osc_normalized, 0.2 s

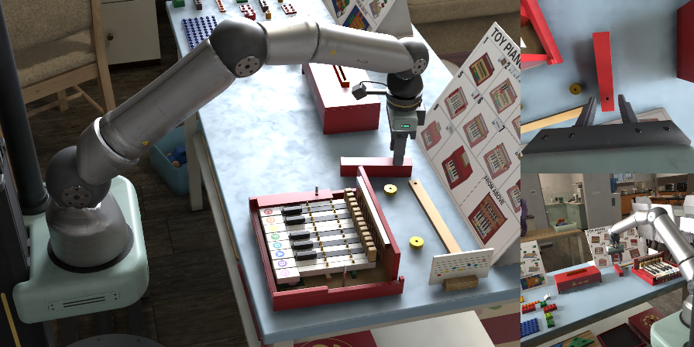R 675 52 55, 0 0 -100, 24 97 0, 40. Base. Camera 122 -1170 1059, 17 76 -63, 98 -22 -1

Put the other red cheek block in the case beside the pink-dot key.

[0.000, 0.000, -0.067, 0.000, 0.000, 0.000, 0.28, 0.000, 0.000, 0.000]
